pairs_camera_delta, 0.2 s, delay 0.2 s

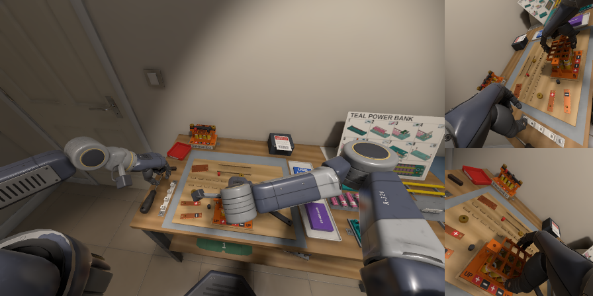R 45 184 537, 6 72 69, 12 -69 71, 72, tips 15 3 125, 24 90 125, 6 90 125, -10 42 56, -22 42 51. L -218 113 534, 0 72 69, -71 49 -51, 10, tips 15 -29 124, 15 -65 125, 6 -43 74, -10 -40 66, -22 -40 59. Base. Camera 1457, 0 -72 -69

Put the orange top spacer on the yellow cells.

R: position x=+0 y=+4 z=+4 rotation rx=+0.1 ry=-0.9 rz=+1.0 grip=-15 thumb thumb_x=+1 thumb_y=+17 thumb_z=+0 index index_x=+0 index_y=-9 index_z=+0 middle middle_x=+0 middle_y=-10 middle_z=-1 ring ring_x=+0 ring_y=+0 ring_z=+0 little little_x=+0 little_y=+0 little_z=+0 | L: position x=+0 y=+0 z=+0 thumb thumb_x=+0 thumb_y=+0 thumb_z=+0 index index_x=+0 index_y=+0 index_z=+0 middle middle_x=+0 middle_y=+0 middle_z=-1 ring ring_x=+0 ring_y=+0 ring_z=+0 little little_x=+0 little_y=+0 little_z=+0 | base forward=+0 left=+0 turn_left=+0.0
